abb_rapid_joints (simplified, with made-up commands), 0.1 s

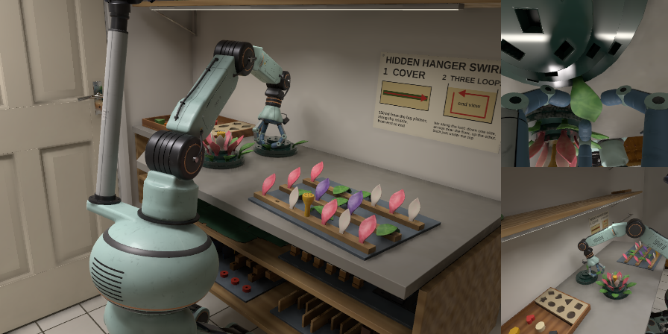R joints -8 35 67 -1 88 138, 496 75 48, -36 -3 -93, -59 -76 25, 44, tips 0 -28 132, 27 16 134, -25 16 133. Torso joints 167. Base. Camera -830 -818 499, 77 55 -32, 59 -81 2
MoveAbsJ [-8.1,35.3,67.1,-0.6,87.6,138.3], v10, fine, tool0;
g_MoveTo 43.5;
Set_thumb [0.0,-28.4,132.2];
Set_index [26.9,16.3,133.5];
Set_middle [-25.0,15.6,132.7];
Set_torso [167.4];
Set_base [0.0,0.0,0.0];

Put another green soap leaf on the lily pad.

g_MoveTo 49.7;
Set_thumb [0.0,-31.7,133.2];
Set_index [29.2,17.9,134.6];
Set_middle [-28.2,17.0,133.8];
Set_base [0.0,0.2,0.0];
